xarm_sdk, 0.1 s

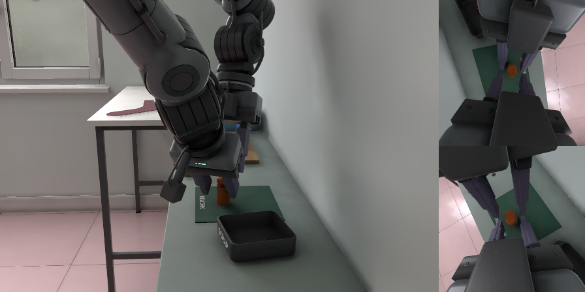R 383 -136 859, 23 60 -77, 93 -36 -1, 37. L 395 -105 886, -12 -32 -94, -93 37 0, 36. Base. Camera 348 -783 1110, 5 96 -27, 100 -5 0
right.set_servo_cartesian([383.3, -136.1, 859.1, -179.5, -40.0, 68.6])
right.set_gripper_position(334)
left.set_servo_cartesian([395.2, -104.6, 886.4, -179.7, -19.9, -112.0])
left.set_gripper_position(329)
base.move(0.0, 0.0, 0.0)

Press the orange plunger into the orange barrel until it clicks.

right.set_servo_cartesian([375.6, -147.7, 891.1, -179.5, -40.0, 68.5])
right.set_gripper_position(695)
left.set_servo_cartesian([397.3, -86.7, 925.3, -180.2, -20.1, -112.3])
left.set_gripper_position(691)
base.move(0.0, 0.1, 0.0)
